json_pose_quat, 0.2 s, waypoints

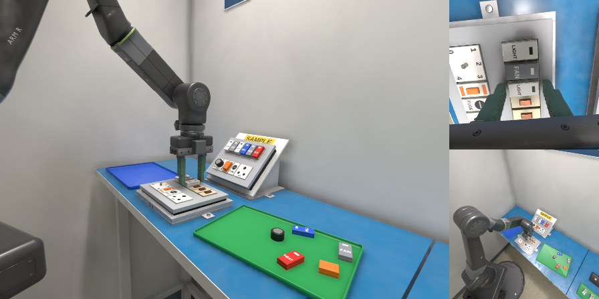R 476 -254 53, 0 0 -100, 90 -44 0, 50. Camera -59 -587 248, 90 40 -17, 41 -91 4
{"arm": {"position": [0.476, -0.254, 0.053], "rotation": [0.000, 0.847, 0.531, 0.000], "gripper": 0.050}}

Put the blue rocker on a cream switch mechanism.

{"arm": {"position": [0.472, -0.270, 0.069], "rotation": [0.000, 0.858, 0.514, 0.000]}}
